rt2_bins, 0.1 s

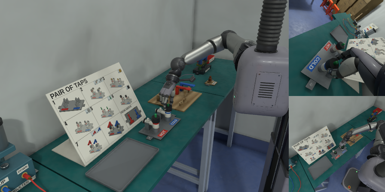R 392 -167 83, 1 1 -100, 41 91 1, 19, tips 14 17 105, 12 60 106, 6 37 58, -8 36 51. Base. Camera 228 861 639, 23 -87 -43, -97 -25 -3

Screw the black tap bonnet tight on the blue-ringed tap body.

0 128 128 128 128 128 128 171 127 128 128 129 128 128 128 128 128 128 128 128 128 128 128
